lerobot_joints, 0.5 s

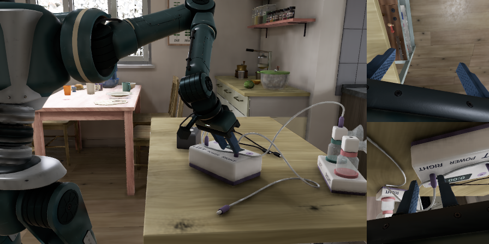R joints 117 41 105 135 -57 -83 -148, 110 -558 107, 47 -37 -80, 62 78 0, 34. L joints 102 6 -86 88 -78 95 -98, 413 -49 251, 0 0 -100, 0 100 0, 110. Torso joints 447. Base. Camera -712 -595 374, 95 19 -24, 20 -98 1
{"right_j1.pos": 116.9, "right_j2.pos": 41.2, "right_j3.pos": 104.5, "right_j4.pos": 135.4, "right_j5.pos": -57.3, "right_j6.pos": -82.8, "right_j7.pos": -147.7, "right_grip.pos": 31, "left_j1.pos": 101.8, "left_j2.pos": 6.4, "left_j3.pos": -86.4, "left_j4.pos": 87.6, "left_j5.pos": -78.4, "left_j6.pos": 95.4, "left_j7.pos": -97.8, "left_grip.pos": 100, "t1.pos": 446.7, "forward.pos": 0.0, "left.pos": 0.0, "turn_left.pos": 0.0}

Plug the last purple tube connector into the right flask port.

{"right_j1.pos": 102.7, "right_j2.pos": 33.5, "right_j3.pos": 98.9, "right_j4.pos": 120.7, "right_j5.pos": -92.6, "right_j6.pos": -69.7, "right_j7.pos": -119.5, "right_grip.pos": 35, "left_j1.pos": 101.8, "left_j2.pos": 6.4, "left_j3.pos": -86.4, "left_j4.pos": 87.6, "left_j5.pos": -78.4, "left_j6.pos": 95.3, "left_j7.pos": -97.8, "left_grip.pos": 100, "t1.pos": 446.6, "forward.pos": 0.0, "left.pos": 0.0, "turn_left.pos": 0.0}
